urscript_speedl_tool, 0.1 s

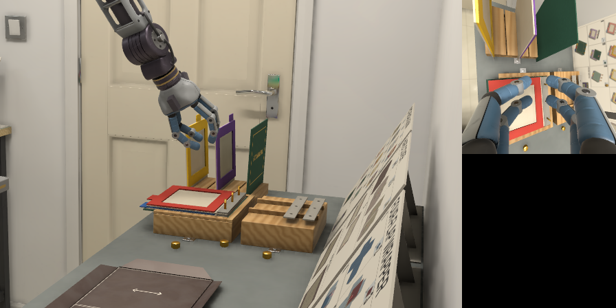R -50 296 1581, 51 83 23, 85 -45 -27, 22, tips 19 -19 147, 18 19 146, -18 19 147, -18 -19 147. Camera 1304, 1 21 98, 100 -4 0

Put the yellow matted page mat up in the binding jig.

speedl(in_tool([0.127, -0.086, -0.028, 0.17, 1.09, 0.34]), a=5)
rq_move(210)
set_thumb([0.000, 0.000, 0.000])
set_index([0.000, 0.000, 0.000])
set_middle([0.000, 0.000, 0.000])
set_ring([0.000, 0.000, 0.000])
